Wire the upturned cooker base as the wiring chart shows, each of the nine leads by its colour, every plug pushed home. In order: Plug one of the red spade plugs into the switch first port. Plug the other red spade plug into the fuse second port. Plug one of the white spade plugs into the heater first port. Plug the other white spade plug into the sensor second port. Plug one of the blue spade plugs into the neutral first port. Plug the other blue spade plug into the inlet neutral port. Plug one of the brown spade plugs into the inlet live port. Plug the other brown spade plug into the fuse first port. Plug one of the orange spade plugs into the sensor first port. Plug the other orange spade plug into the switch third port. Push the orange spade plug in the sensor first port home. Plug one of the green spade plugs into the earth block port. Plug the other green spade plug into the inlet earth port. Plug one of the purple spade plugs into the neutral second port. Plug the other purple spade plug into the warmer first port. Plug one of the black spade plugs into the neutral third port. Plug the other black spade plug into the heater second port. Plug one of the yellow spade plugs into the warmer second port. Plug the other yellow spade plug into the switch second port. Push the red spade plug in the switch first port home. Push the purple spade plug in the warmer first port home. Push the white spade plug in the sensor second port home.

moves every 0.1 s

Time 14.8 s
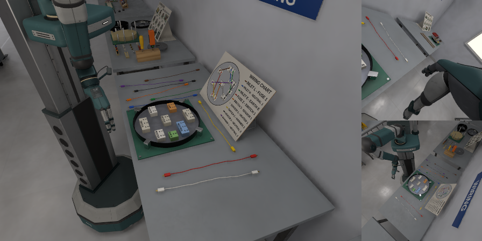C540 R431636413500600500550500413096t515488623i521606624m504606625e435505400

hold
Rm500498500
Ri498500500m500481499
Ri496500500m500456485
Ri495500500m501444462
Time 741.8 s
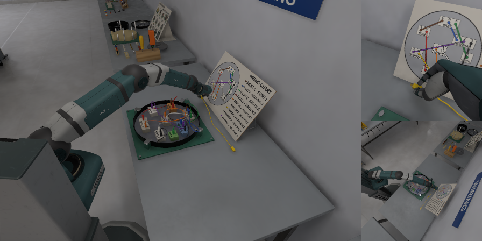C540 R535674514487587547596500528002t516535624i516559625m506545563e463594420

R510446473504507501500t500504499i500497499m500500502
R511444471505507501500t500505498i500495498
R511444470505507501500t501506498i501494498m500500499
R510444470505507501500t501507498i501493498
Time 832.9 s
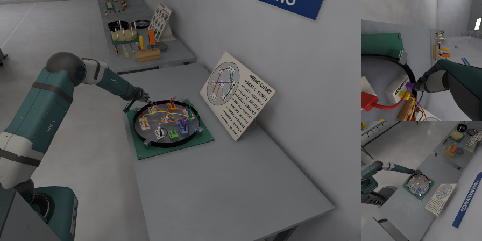C540 R463670491562574527461500592000t517543626i521551626m507544570e424570389

Rm500500497
Rm500500497
R500504499m500500497
R499507499m500500497
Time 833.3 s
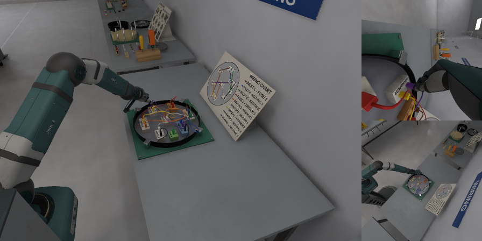C540 R463670491562574527461500592000t517543626i521551626m507544566e424570389

R499509499m500500497
R500510498
Rm500501498
R501511498
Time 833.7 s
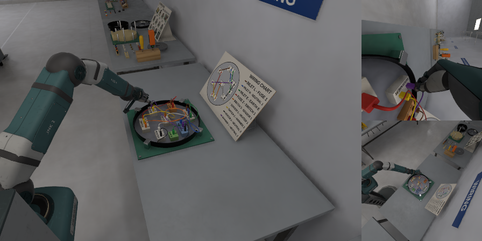C540 R463670491562574527460499592000t516543626i521551626m507545563e424571389

hold
hold
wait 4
R500508498t500514495i498486494m500500501
R500505499t499503497i497494497m500499505
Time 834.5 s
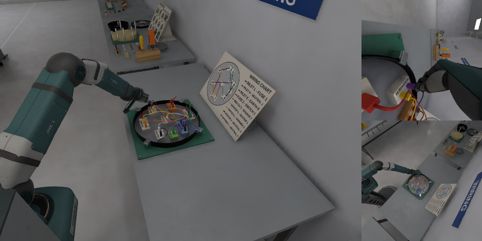C540 R463671491562574527460500592000t514543625i518552626m507545563e424571389

R500503500t500491499i497507500m500498508
R500500501t502487499i498513500m500500506
R500499500t502486499i498514499m500500506
Rt502489499i498511499m500500502
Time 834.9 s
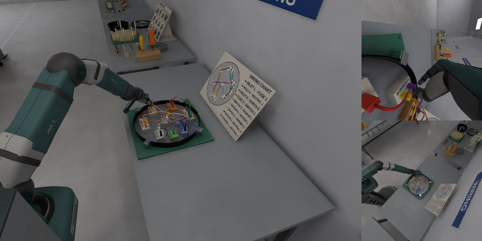C540 R463671491561574526460500592008t515531624i515563625m507544572e424571389

R500499500500500500500t500496500i499503500m500500502
R499498500t500500501i500500501m500500502
R496496500
R492493498500499500500
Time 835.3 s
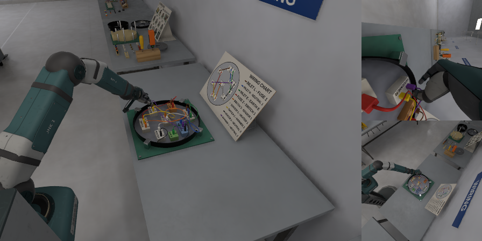C540 R462670491561575526460500592011t515529625i515565626m507544574e423570389

R487484495500499501500
R484477491
R494476482500501501500
R509481473500504501500
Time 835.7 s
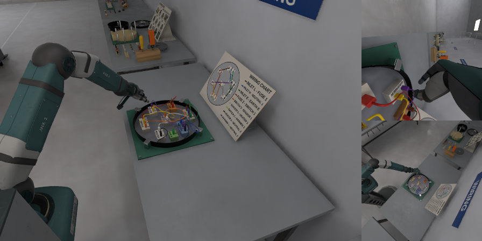C540 R458661486560575527460499592010t515529625i515565626m507544574e421562384

R526488464500506501500
R534494459499508501500
R536499458499508501500
R533502461499508500500
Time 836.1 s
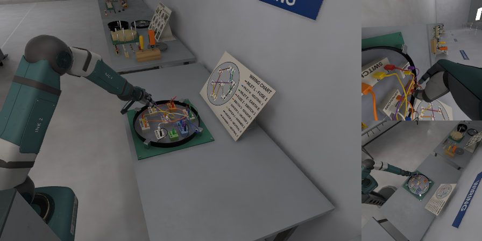C540 R470659469562576520470499595010t515529625i515565626m507544574e424555376

R529510473499506500500
R525517486499504499500
R519518495
R513513498500501499500
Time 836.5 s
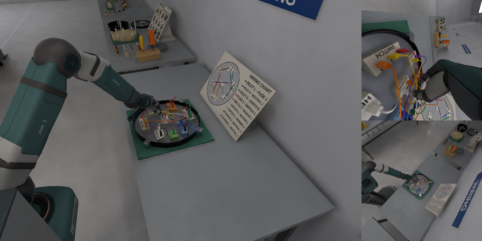C540 R479665464564576516475500597010t515529625i515565626m507544574e429556375

R507507499500501500500
hold
hold
hold
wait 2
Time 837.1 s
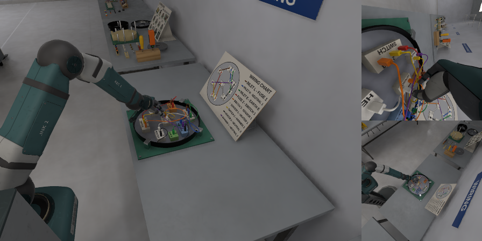C540 R480666464564576515476500597010t515529625i515565626m507544574e430558376

R502502500t500501500i500499500
R505504500500500499500
R509508500500501499500
R511510500501501499500
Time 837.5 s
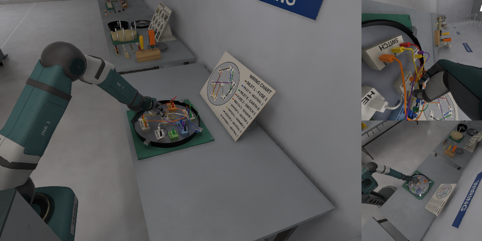C540 R483668464564575515477501597009t515530625i515564626m507544574e431559377

R510509500501501499500
R507506500
R503503500
hold
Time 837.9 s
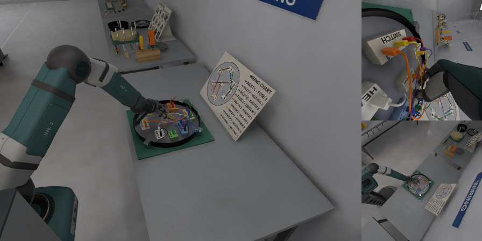C540 R485670464565574515478500597009t515530625i515564626m507544574e433561378

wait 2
R500500500500500500500t500506500i501494500
hold
Rt500506500i501494500
Rt500506500i500494500
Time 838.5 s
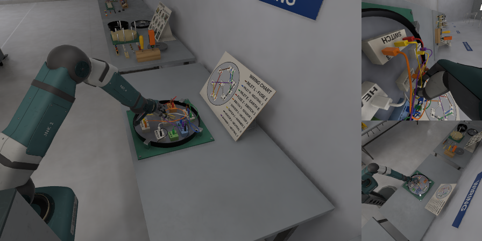C540 R485671464565574515478500597001t515535625i516558626m507544574e433562378

Rt500505500i500494500
Rt500506499i501493499
Rt500507499i500499499
Rt500508499
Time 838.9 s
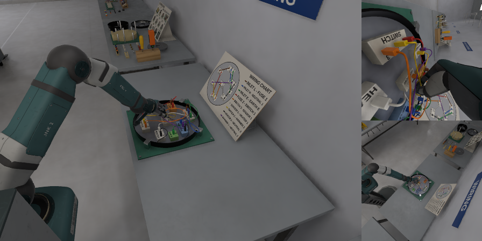C540 R485670464565574515478500597000t515539625i516555626m507544574e433561378

hold
R500500500
Rt501502499i501495499
Rt501505497i502490497m500500498
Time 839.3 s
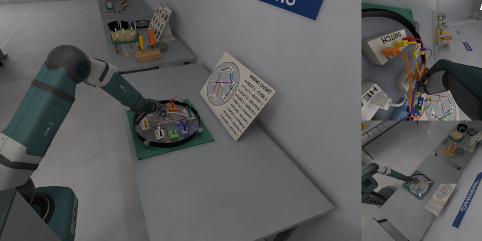C540 R485670464565574515478500597000t515543625i516558626m507544574e433561378

R500501500t501506497m500500497
R500503499m500500497
R500504499m500500497
R500505500t500508497i501491497m500500497
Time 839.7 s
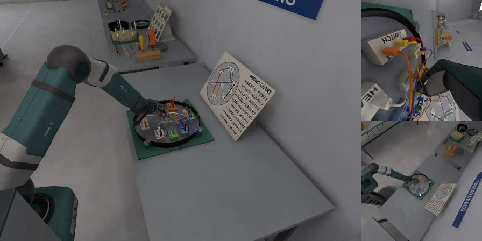C540 R485671464565574515478500597000t515542624i516556626m507544571e433562378

R499506500t501510497i502490497m500500497
R499506500t501511496i502489496m500500497
R499506500t501512496i502487496m500500497
Rt501514495i502486495m500500497
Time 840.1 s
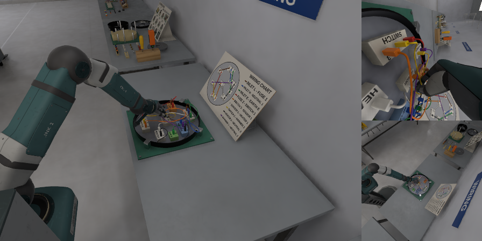C540 R485671464565574516477499597000t515542624i516555626m507544566e433562379

Rm500500497
Rm500500497
Rm500501498
Rm500501498
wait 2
R500503500t501512496i502488496m500500501
R500502500t501501498i501497498m500498503
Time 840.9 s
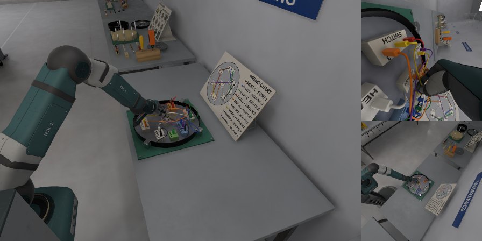C540 R485671464565574515477500597000t515542624i516555626m507545563e433562379

R500501500t500489500i499508500m500500506
R500500500t500485500i499511500m500499506
R500499500500500500500t500484500i499513500
Rt500492500m499500502
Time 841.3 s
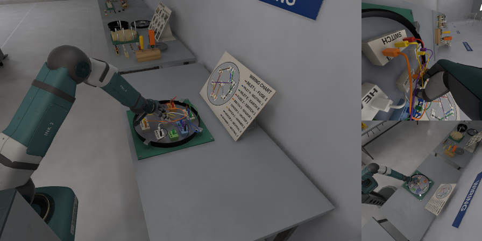C540 R485671464565574515477500597010t515529624i515564625m507544569e433562379

Ri500504500m499500502
R500499500m500500502
R496496500t500501500m500500502
R492492499500499500500i499500500m500500502
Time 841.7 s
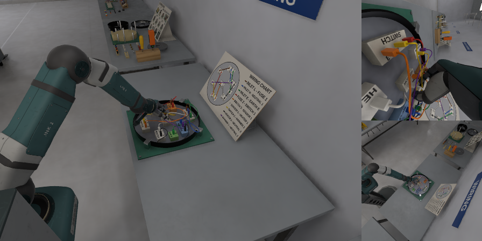C540 R484670464565574515477500597015t515526624i516568625m506544571e432561378

R484482498500498501500m500500502
R478473495501498501500i500499500m500500502
R476464486501498501500m500500502
R475460477
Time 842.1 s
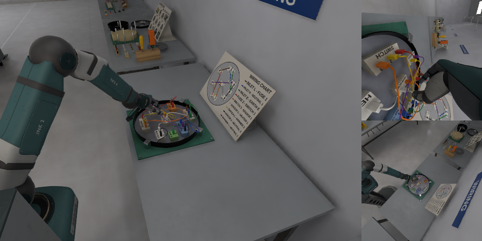C540 R476660461564575518475499597014t515527624i515568625m506544574e427553372

R477458469i500499500
R479458464500500501500
R481458461
R481458461
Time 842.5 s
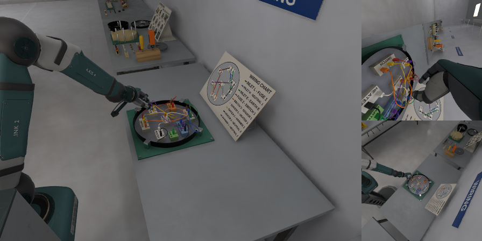C540 R467643448563575519474498597014t515527624i515567625m506544574e417539355

R481458461499500500500
R482460462
R486468469
R490478478
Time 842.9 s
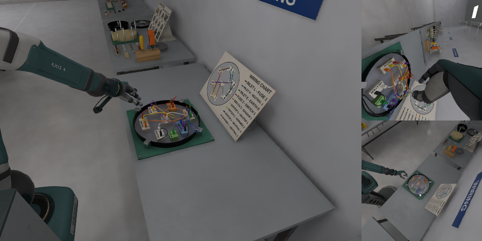C540 R459627433563575519473498596014t515527624i515567625m506544574e407531334

R495489489
R499496496
hold
R501500500
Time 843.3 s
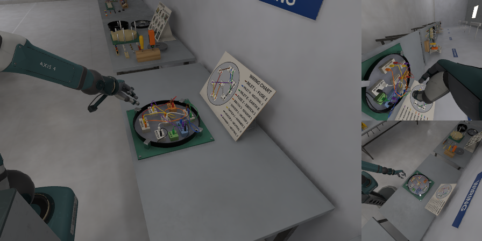C540 R458624430563575519474498596014t515527624i515567625m506544574e405530329

R500500500500500500500
hold
R500500500
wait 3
Rt500488500i500512500
